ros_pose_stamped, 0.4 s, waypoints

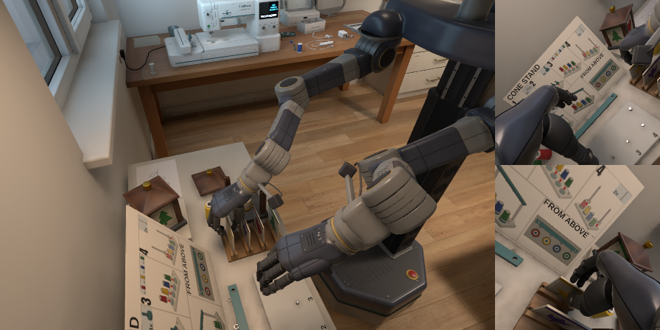R 697 2 95, 5 -1 -100, 99 -13 6, 16, tips 15 31 124, 23 62 125, 6 62 125, -10 40 66, -22 39 60. L 652 242 231, 0 0 -100, -92 40 0, 96, tips 15 12 123, 21 -106 124, 4 -106 125, -12 -107 122, -28 -104 102. Camera 834 446 728, -31 -68 -67, -90 43 -2
right_pose: {position: {x: 0.6971, y: 0.0017, z: 0.0946}, orientation: {x: 0.750, y: 0.661, z: 0.016, w: 0.023}}
right_gripper: {position: 0.0160}
right_thumb: {thumb_x: 0.0149, thumb_y: 0.0314, thumb_z: 0.1244}
right_index: {index_x: 0.0232, index_y: 0.0623, index_z: 0.1255}
right_middle: {middle_x: 0.0064, middle_y: 0.0624, middle_z: 0.1248}
right_ring: {ring_x: -0.0101, ring_y: 0.0404, ring_z: 0.0656}
right_little: {little_x: -0.0216, little_y: 0.0389, little_z: 0.0596}
left_pose: {position: {x: 0.6523, y: 0.2417, z: 0.2308}, orientation: {x: -0.548, y: 0.837, z: 0.000, w: 0.000}}
left_gripper: {position: 0.0960}
left_thumb: {thumb_x: 0.0151, thumb_y: 0.0120, thumb_z: 0.1231}
left_index: {index_x: 0.0211, index_y: -0.1057, index_z: 0.1242}
left_middle: {middle_x: 0.0040, middle_y: -0.1062, middle_z: 0.1253}
left_ring: {ring_x: -0.0125, ring_y: -0.1069, ring_z: 0.1216}
left_little: {little_x: -0.0281, little_y: -0.1044, little_z: 0.1022}

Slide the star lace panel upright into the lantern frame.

right_pose: {position: {x: 0.6972, y: 0.0012, z: 0.0918}, orientation: {x: 0.750, y: 0.661, z: 0.017, w: 0.023}}
right_gripper: {position: 0.0076}
right_thumb: {thumb_x: 0.0149, thumb_y: 0.0364, thumb_z: 0.1244}
right_index: {index_x: 0.0242, index_y: 0.0573, index_z: 0.1255}
right_middle: {middle_x: 0.0064, middle_y: 0.0584, middle_z: 0.1248}
right_ring: {ring_x: -0.0101, ring_y: 0.0404, ring_z: 0.0651}
right_little: {little_x: -0.0214, little_y: 0.0388, little_z: 0.0595}
left_pose: {position: {x: 0.6520, y: 0.2417, z: 0.2308}, orientation: {x: -0.548, y: 0.837, z: 0.000, w: 0.001}}
